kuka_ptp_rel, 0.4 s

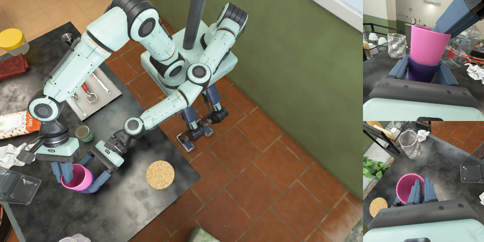R joints 92 -5 7 100 50 43 111, 101 -670 144, 46 -42 -78, -70 -71 -3, 12. L joints -59 107 76 33 1 -15 85, 118 -644 80, 19 -98 -4, -98 -19 1, 70. Torso joints 271. Camera 395 -488 787, -31 27 -91, 63 77 1

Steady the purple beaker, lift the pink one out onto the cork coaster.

R: PTP_REL {A1 0.45, A2 -1.58, A3 -0.67, A4 -5.72, A5 -4.40, A6 6.01, A7 6.42}
R: GRIP(0.2)
L: PTP_REL {A1 -0.14, A2 0.07, A3 0.07, A4 -0.30, A5 -0.10, A6 0.15, A7 0.05}
L: GRIP(57.0)
